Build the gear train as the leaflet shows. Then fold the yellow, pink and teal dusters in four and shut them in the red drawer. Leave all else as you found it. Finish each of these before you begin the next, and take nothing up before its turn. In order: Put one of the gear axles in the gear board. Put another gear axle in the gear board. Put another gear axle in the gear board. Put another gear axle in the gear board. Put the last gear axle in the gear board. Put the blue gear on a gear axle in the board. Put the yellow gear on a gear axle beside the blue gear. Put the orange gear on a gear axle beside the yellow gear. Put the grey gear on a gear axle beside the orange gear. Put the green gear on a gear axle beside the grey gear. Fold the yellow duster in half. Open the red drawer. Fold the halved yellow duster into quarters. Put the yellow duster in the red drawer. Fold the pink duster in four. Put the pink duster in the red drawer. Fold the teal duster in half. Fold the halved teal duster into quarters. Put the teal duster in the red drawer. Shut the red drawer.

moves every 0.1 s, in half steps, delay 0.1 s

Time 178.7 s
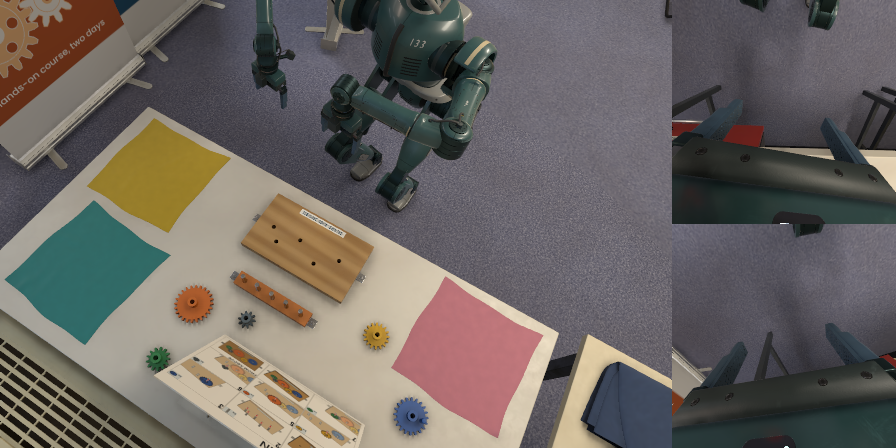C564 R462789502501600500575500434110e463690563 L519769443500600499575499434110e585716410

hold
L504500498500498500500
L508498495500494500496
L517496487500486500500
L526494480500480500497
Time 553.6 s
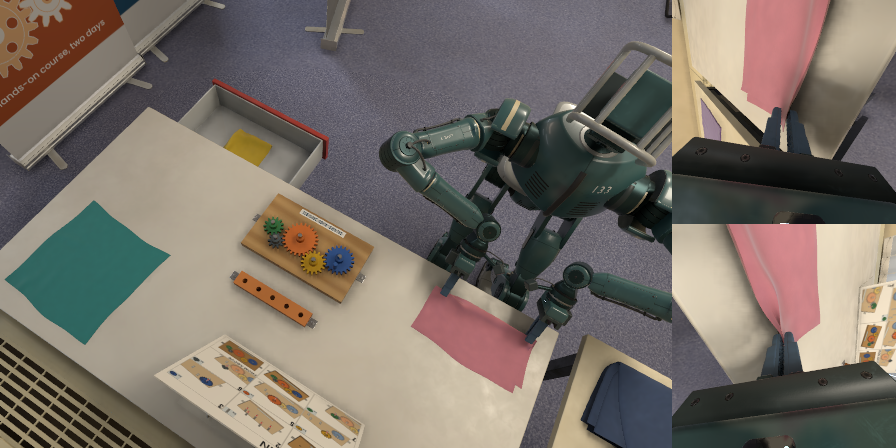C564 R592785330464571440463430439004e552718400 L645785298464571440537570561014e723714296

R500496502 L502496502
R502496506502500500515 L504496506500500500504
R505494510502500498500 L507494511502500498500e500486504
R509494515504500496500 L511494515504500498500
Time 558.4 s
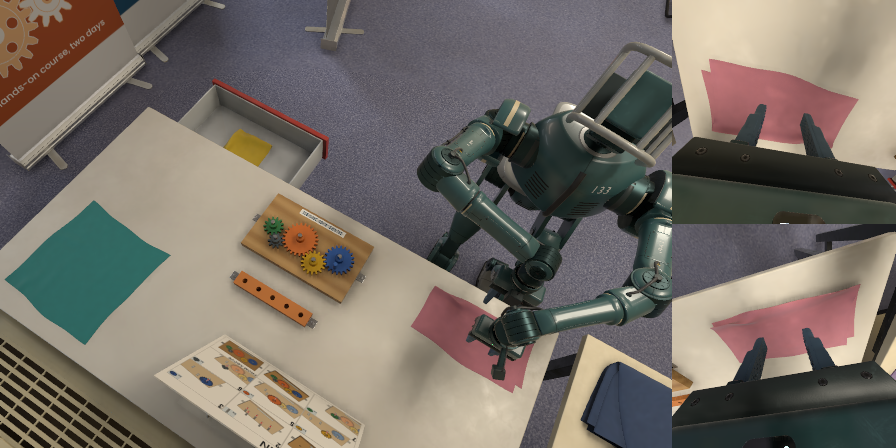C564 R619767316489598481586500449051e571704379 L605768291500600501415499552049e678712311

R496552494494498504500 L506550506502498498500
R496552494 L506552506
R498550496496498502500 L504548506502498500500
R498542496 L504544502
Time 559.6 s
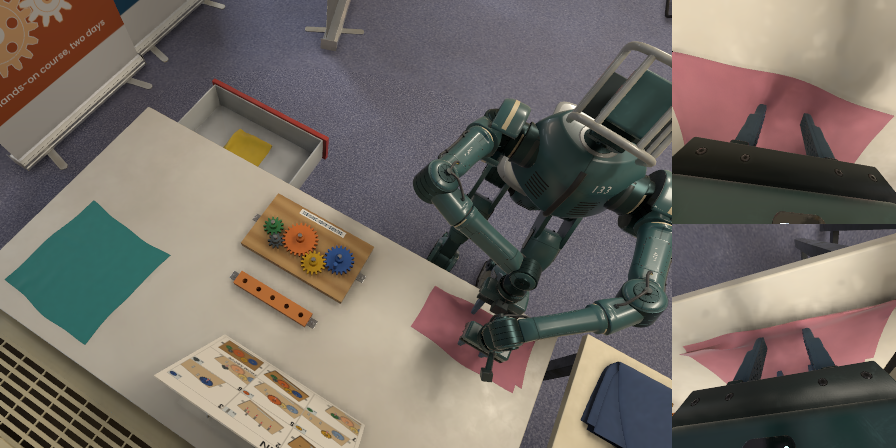C564 R618787315487596477587499450051e571713376 L607787293500600502414499550049e679721308

hold
R500500500 L500502500
R500502500 L500504500
R500506500 L500506500
R500510500 L500508500
R500510500 L500510500
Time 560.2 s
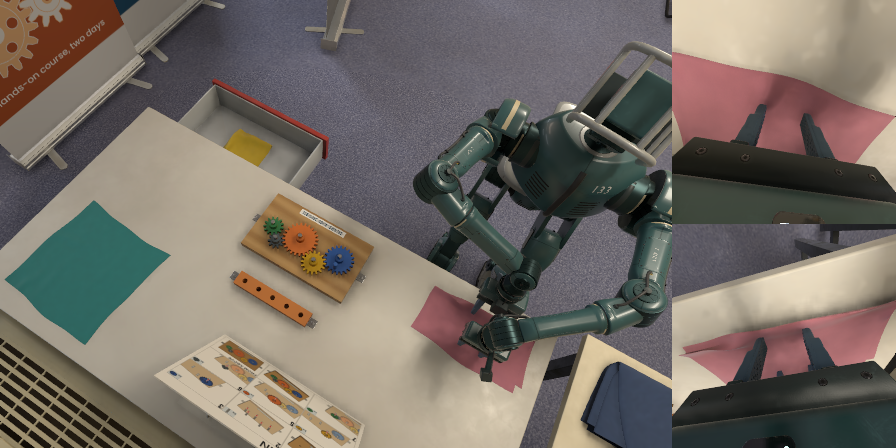C564 R618787315487596477587499450051e571713376 L607788293500600502414499550049e679722308

R500508500500500500497 L500510500
R500506500 L500506500
R500506500500500500490 L500506500
hold
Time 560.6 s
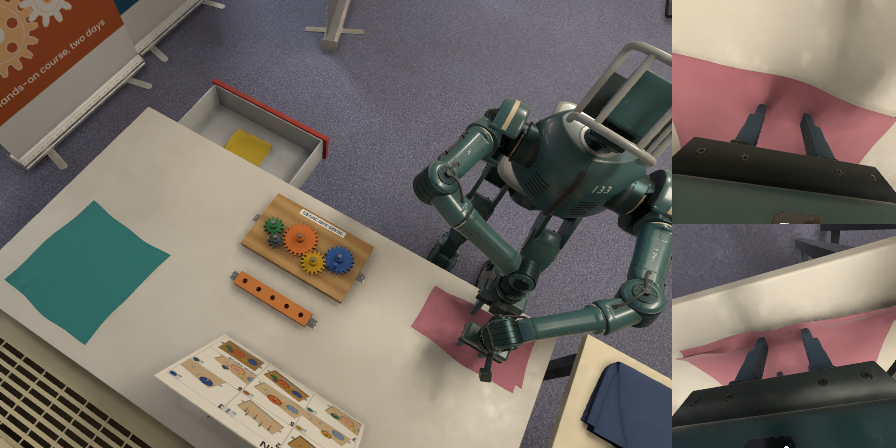C564 R618789315487596477587500450048e571714375 L607789293500600502414499550049e679722308

R500502500500500500510
hold
hold
hold
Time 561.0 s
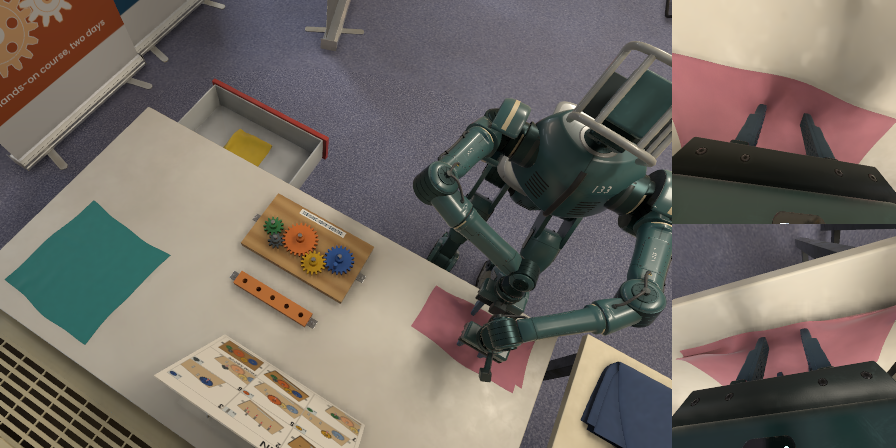C564 R618789315487596476587500450050e571714375 L607789293500600502414500550049e679722308

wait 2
R498504500500500500494 L500506500500500500496
hold
R500504500 L500506500502500500490
hold
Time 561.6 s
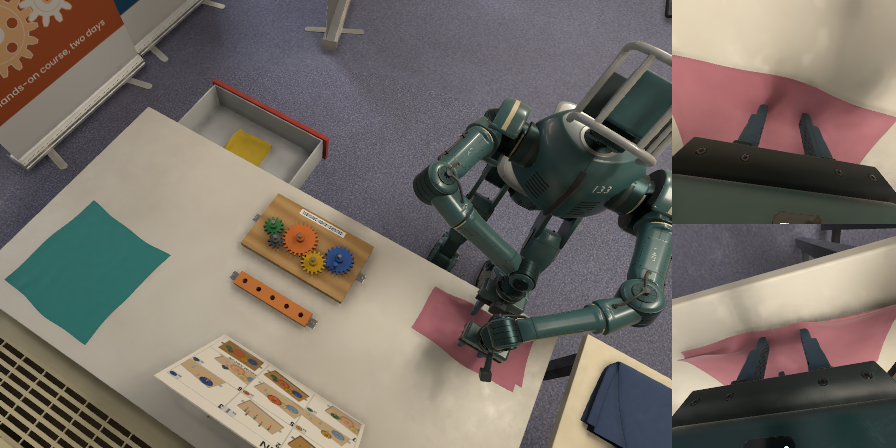C564 R618789315487596476587500450044e571714375 L607789293501600501414500550045e679722308

L500506502502500500509
hold
R500504500500500500503
hold
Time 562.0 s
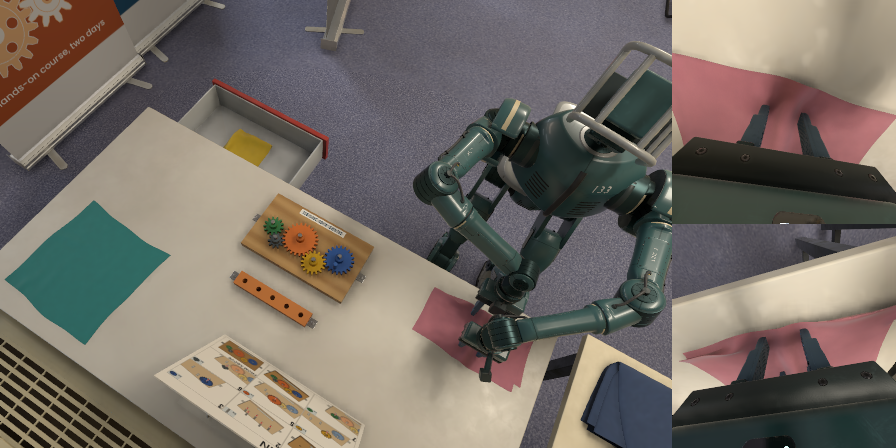C564 R618789315486596476587500450044e571714375 L607789293501600502414500550045e679722308

L500506500
R500504500500500500493 L500506500500500500495
hold
hold
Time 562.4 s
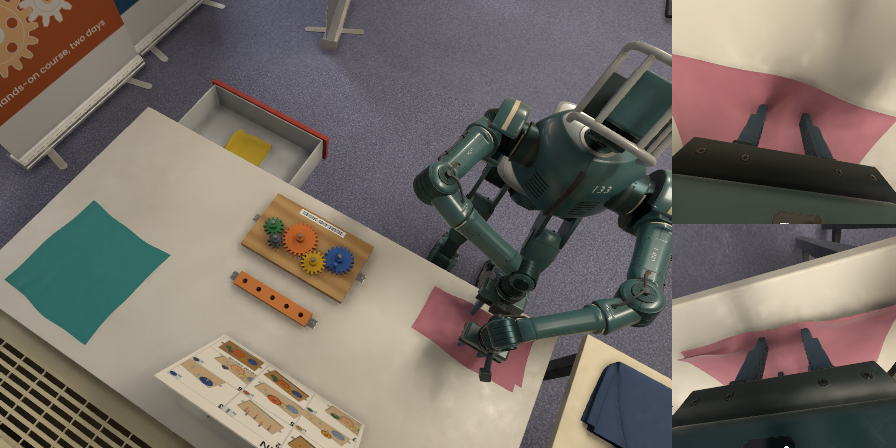C564 R618789315486596476586500450047e571714375 L607789293501600501414500550045e679722308

hold
R500504498502500498497 L500506500502500500497
hold
hold
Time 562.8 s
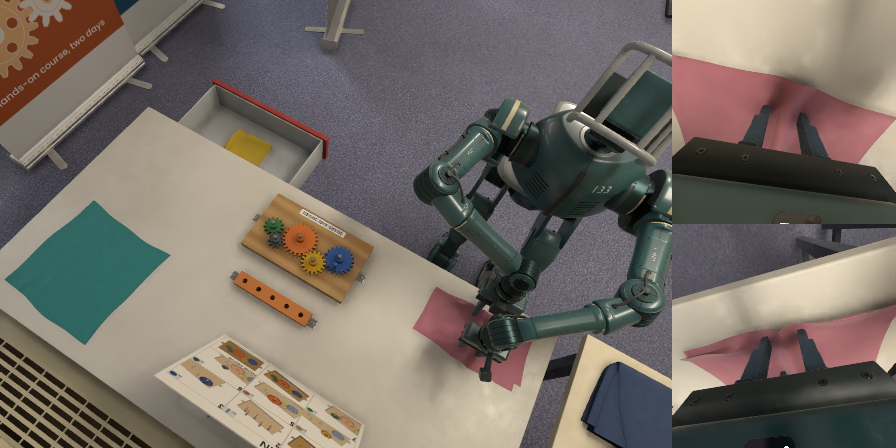C564 R618789315486596477586500450038e571714375 L607789293501600501413500550038e679722308

hold
R500504500500500500497 L498506502502500500496
hold
hold
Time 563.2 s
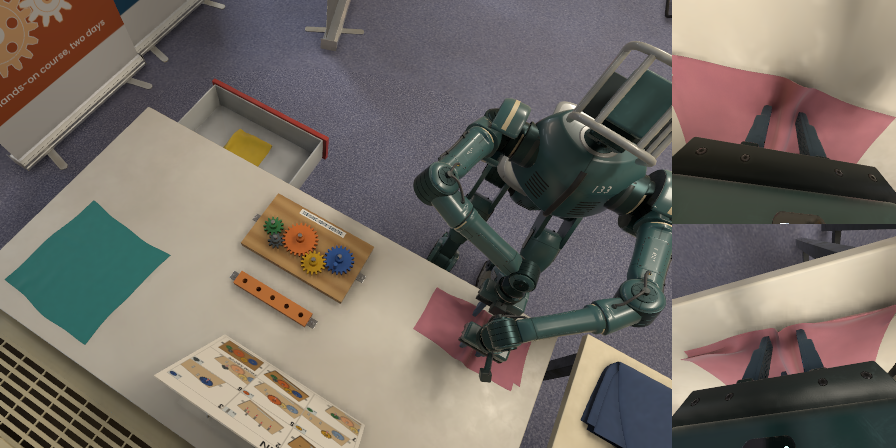C564 R618789315486596477587500450035e571714375 L607789292501600502413500550034e679722308

hold
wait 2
R498504500500500500495 L500506500500500500495
hold
hold
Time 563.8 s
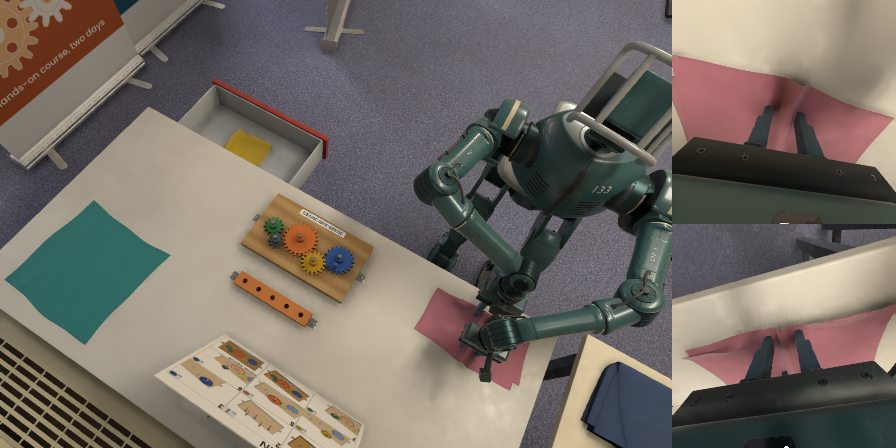C564 R618789315486596477587500450030e571714375 L607789292501600501413500550030e678722308

hold
R500504500500500500495 L500506502502500500495
hold
hold
hold
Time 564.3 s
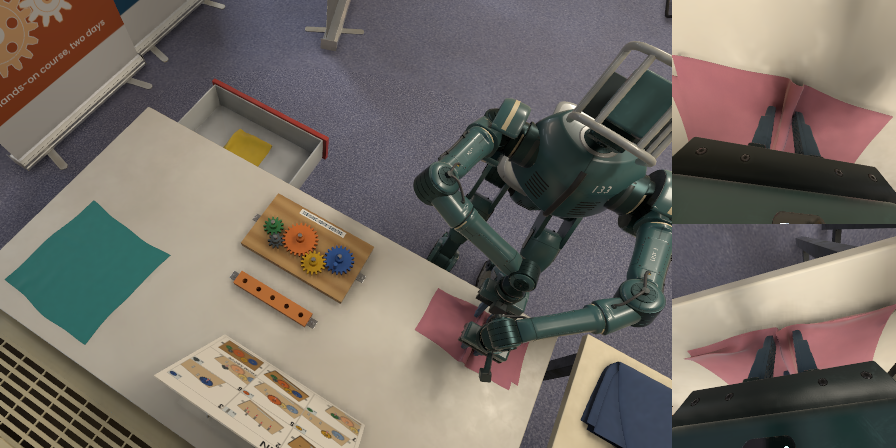C564 R618789315486596477587500450025e571714375 L607789293501600502413500550025e678722308

R500504500500500498495 L500506500500500500496
hold
hold
hold
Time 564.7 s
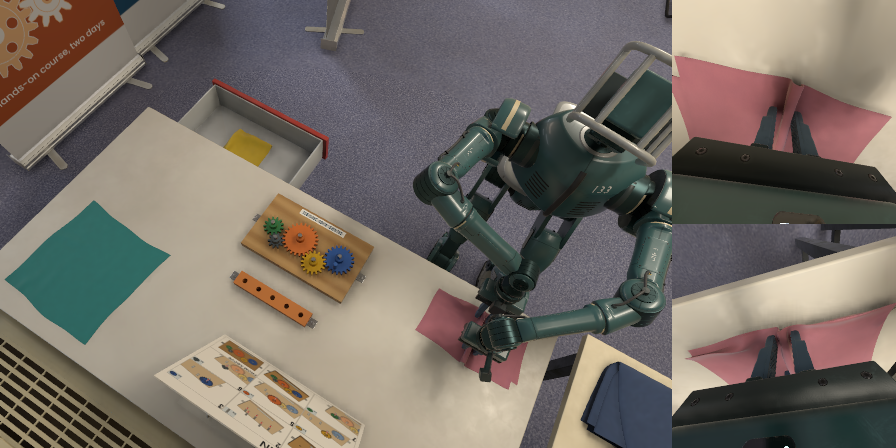C564 R618789315487596476587500450020e571714375 L607789293501600501413500550021e679722308

R500504500500500500495 L500506502502500500494
hold
L500506500
hold
R500504500502500500495 L500506500500500500495
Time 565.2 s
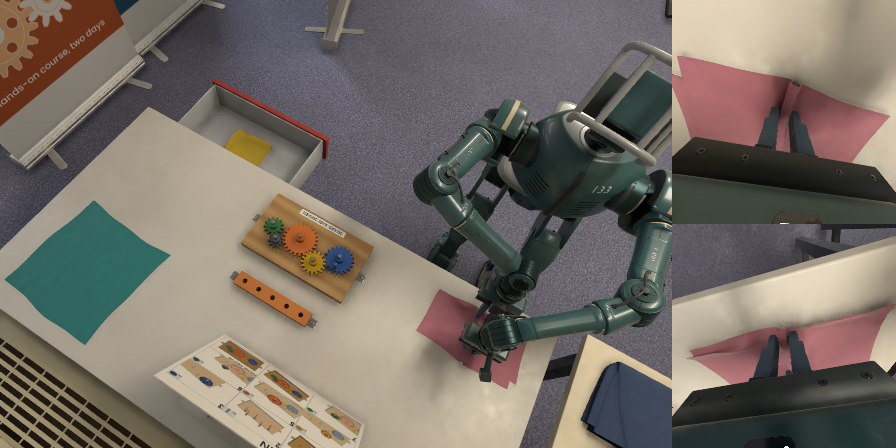C564 R618789315486596476586500450016e571714375 L607789293501600502413500550016e679722308

hold
hold
hold
R500504500500500500494 L500506500502500500494
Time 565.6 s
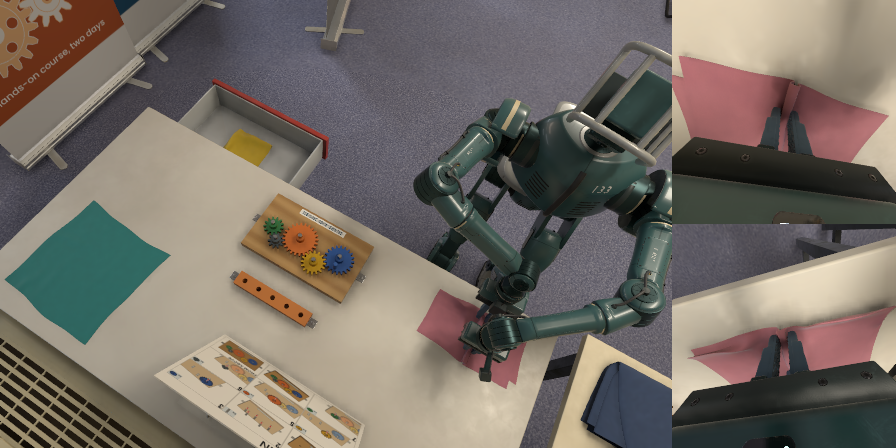C564 R618789315486596477586500450013e571714375 L607789293501600501413500550012e679722308

R500504500500500500494 L500506500502500500494
R500504500500500500495 L502506498500500500495
R500504500500500500495 L502506498500500500495
R500504500500500500495 L500506498500500500495
